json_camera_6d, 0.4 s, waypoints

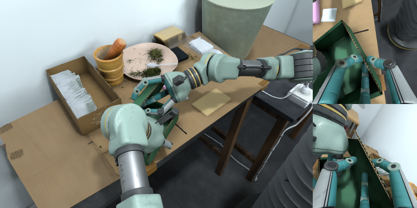R -48 -1 664, -90 44 -2, -37 -74 57, 40, tips 0 -30 147, 17 13 145, -29 16 147. L 8 106 697, 31 28 91, 84 37 -40, 10, tips 0 13 147, 12 -5 146, -12 -5 146. Base. Camera 619, -2 -69 -72
{"right": {"position": [-0.048, -0.001, 0.664], "rotation": [-0.236, -0.517, -0.823, -0.367, -0.736, 0.568], "gripper": 0.040, "thumb": [0.000, -0.030, 0.147], "index": [0.017, 0.013, 0.145], "middle": [-0.029, 0.016, 0.147]}, "left": {"position": [0.008, 0.106, 0.697], "rotation": [0.445, -0.888, 0.120, 0.840, 0.367, -0.400], "gripper": 0.010, "thumb": [0.000, 0.013, 0.147], "index": [0.012, -0.005, 0.146], "middle": [-0.012, -0.005, 0.146]}, "base": [0.000, 0.000, 0.000]}

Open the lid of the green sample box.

{"right": {"position": [-0.048, 0.000, 0.664], "rotation": [-0.233, -0.520, -0.821, -0.368, -0.735, 0.570], "gripper": 0.040, "thumb": [0.000, -0.030, 0.147], "index": [0.021, 0.013, 0.145], "middle": [-0.025, 0.017, 0.147]}, "left": {"position": [0.008, 0.107, 0.697], "rotation": [0.445, -0.888, 0.120, 0.840, 0.367, -0.401], "gripper": 0.009, "thumb": [0.000, 0.013, 0.147], "index": [0.011, -0.005, 0.146], "middle": [-0.011, -0.006, 0.146]}, "base": [0.000, 0.000, -0.001]}
